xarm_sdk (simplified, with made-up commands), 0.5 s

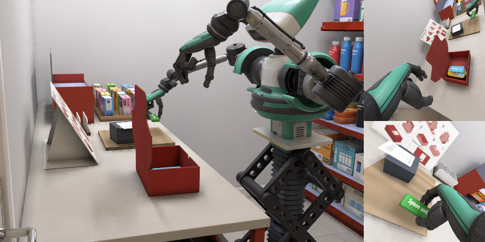R 419 -510 969, 0 0 -100, 100 -3 0, 33, tips 15 14 124, 24 62 125, 7 62 125, -10 43 56, -22 42 51. L 471 355 1246, 5 -6 -100, -70 71 -8, 50, tips 15 -14 124, 24 -79 125, 6 -80 125, -10 -40 66, -22 -39 60. Base. Camera 789 1403 1379, -25 -94 -22, -97 26 1
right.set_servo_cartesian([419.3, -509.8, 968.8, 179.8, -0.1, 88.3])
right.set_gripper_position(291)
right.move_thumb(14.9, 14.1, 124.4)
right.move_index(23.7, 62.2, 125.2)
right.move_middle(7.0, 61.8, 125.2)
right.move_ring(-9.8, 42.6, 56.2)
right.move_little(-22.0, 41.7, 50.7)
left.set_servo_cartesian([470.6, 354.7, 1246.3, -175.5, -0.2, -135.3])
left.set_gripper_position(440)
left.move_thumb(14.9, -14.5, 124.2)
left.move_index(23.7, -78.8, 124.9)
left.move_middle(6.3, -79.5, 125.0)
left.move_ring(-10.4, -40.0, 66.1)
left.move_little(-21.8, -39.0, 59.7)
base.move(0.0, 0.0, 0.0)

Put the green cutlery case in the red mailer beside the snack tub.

right.set_servo_cartesian([422.8, -469.1, 1018.9, 179.8, -0.1, 96.6])
right.set_gripper_position(162)
right.move_thumb(16.1, 34.1, 121.5)
right.move_index(22.2, 52.5, 122.1)
right.move_middle(6.2, 52.4, 121.4)
right.move_ring(-9.9, 42.3, 56.4)
right.move_little(-21.3, 40.9, 51.3)
left.set_servo_cartesian([470.5, 355.0, 1246.3, -175.5, -0.2, -135.3])
left.set_gripper_position(435)
left.move_thumb(15.0, -14.6, 124.2)
left.move_middle(6.3, -78.9, 125.0)
left.move_little(-21.5, -39.0, 59.8)
base.move(0.0, 0.1, 0.0)
